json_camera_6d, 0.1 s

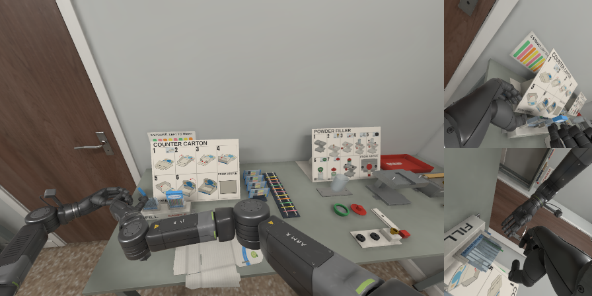R -329 188 568, -4 -36 93, -100 9 -1, 17, tips 17 25 106, 17 70 108, 6 43 74, -10 41 66, -22 39 60. L -413 204 617, 98 10 19, 13 41 -90, 30, tips 15 -24 125, 21 -69 126, 4 -69 125, -12 -70 122, -27 -72 109. Base. Camera 1439, 1 -84 -54
{"right": {"position": [-0.329, 0.188, 0.568], "rotation": [0.084, 0.929, 0.360, -0.996, 0.092, -0.005], "gripper": 0.017, "thumb": [0.017, 0.025, 0.106], "index": [0.017, 0.070, 0.108], "middle": [0.006, 0.043, 0.074], "ring": [-0.010, 0.041, 0.066], "little": [-0.022, 0.039, 0.060]}, "left": {"position": [-0.413, 0.204, 0.617], "rotation": [0.167, -0.905, -0.391, 0.132, 0.414, -0.901], "gripper": 0.030, "thumb": [0.015, -0.024, 0.125], "index": [0.021, -0.069, 0.126], "middle": [0.004, -0.069, 0.125], "ring": [-0.012, -0.070, 0.122], "little": [-0.027, -0.072, 0.109]}, "base": [0.000, 0.000, 0.000]}

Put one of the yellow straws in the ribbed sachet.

{"right": {"position": [-0.328, 0.178, 0.542], "rotation": [0.084, 0.929, 0.360, -0.996, 0.092, -0.004], "gripper": 0.017, "thumb": [0.017, 0.024, 0.107], "index": [0.017, 0.070, 0.108], "middle": [0.007, 0.043, 0.074], "ring": [-0.010, 0.040, 0.066], "little": [-0.021, 0.039, 0.060]}, "left": {"position": [-0.413, 0.204, 0.617], "rotation": [0.168, -0.905, -0.391, 0.132, 0.413, -0.901], "gripper": 0.029, "thumb": [0.015, -0.025, 0.125], "index": [0.021, -0.069, 0.126], "middle": [0.004, -0.069, 0.125], "ring": [-0.012, -0.070, 0.122], "little": [-0.027, -0.071, 0.109]}, "base": [0.000, 0.000, 0.000]}
